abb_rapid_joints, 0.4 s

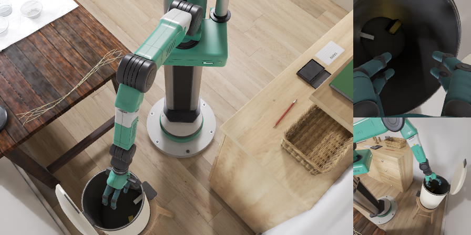R joints 21 66 87 1 -3 -1, 679 -243 783, 47 -18 -86, 80 -32 50, 76, tips 18 -46 146, 18 46 147, -18 46 147, -18 -46 146. Torso joints 837. Camera 955 10 2080, -44 -2 -90, -4 100 0
MoveAbsJ [21.4,65.7,87.5,1.4,-3.4,-1.5], vmax, fine, tool0;
g_MoveTo 75.7;
Set_thumb [18.2,-45.9,146.2];
Set_index [18.4,45.8,146.6];
Set_middle [-18.4,45.8,146.7];
Set_ring [-18.4,-45.6,146.4];
Set_torso [836.8];

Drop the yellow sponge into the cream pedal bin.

MoveAbsJ [21.5,63.9,89.0,1.4,-4.3,-1.5], vmax, fine, tool0;
g_MoveTo 76.0;
Set_thumb [18.2,-45.8,146.3];
Set_index [18.4,45.7,146.7];
Set_middle [-18.4,45.7,146.8];
Set_ring [-18.4,-45.7,146.3];
